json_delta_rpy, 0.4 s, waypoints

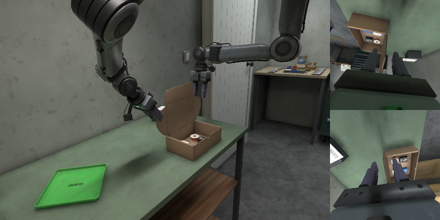R 394 -154 204, 0 10 -99, -100 -1 0, 40. L 393 168 189, 1 -65 -76, 100 1 1, 40. Base. Camera -190 706 483, 66 -68 -32, -73 -68 -6

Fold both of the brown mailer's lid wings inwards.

{"right": {"position": {"x": 0.7, "y": 2.4, "z": -16.0}, "rotation": {"roll": 0.1, "pitch": -0.2, "yaw": -0.1}, "grip": 0.00}, "left": {"position": {"x": 0.0, "y": -10.3, "z": -12.3}, "rotation": {"roll": 0.4, "pitch": -0.3, "yaw": 0.7}, "grip": 0.00}, "base": {"forward": 0.0, "left": 0.1, "turn_left": 0.0}}
